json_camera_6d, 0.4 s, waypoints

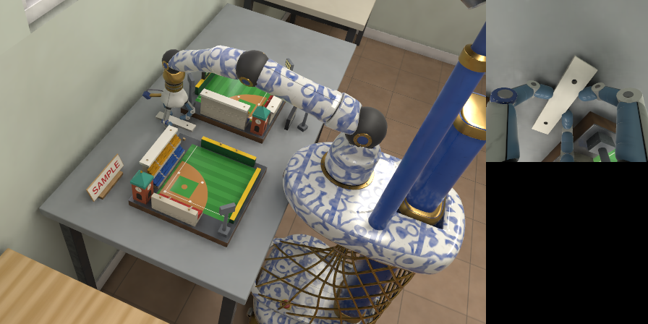R -244 -148 1592, -11 67 74, 38 -66 65, 40, tips 0 -31 133, 23 14 132, -23 14 132. Base. Camera 1934, 12 -66 -74
{"arm": {"position": [-0.244, -0.148, 1.592], "rotation": [-0.920, -0.349, 0.178, 0.376, -0.659, 0.651], "gripper": 0.040, "thumb": [0.000, -0.031, 0.133], "index": [0.023, 0.014, 0.132], "middle": [-0.023, 0.014, 0.132]}, "base": [0.000, 0.000, 0.000]}

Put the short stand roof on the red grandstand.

{"arm": {"position": [-0.243, -0.152, 1.587], "rotation": [-0.920, -0.348, 0.179, 0.376, -0.661, 0.649], "gripper": 0.022, "thumb": [0.000, -0.025, 0.131], "index": [0.018, 0.010, 0.130], "middle": [-0.019, 0.010, 0.130]}, "base": [0.000, 0.000, 0.000]}
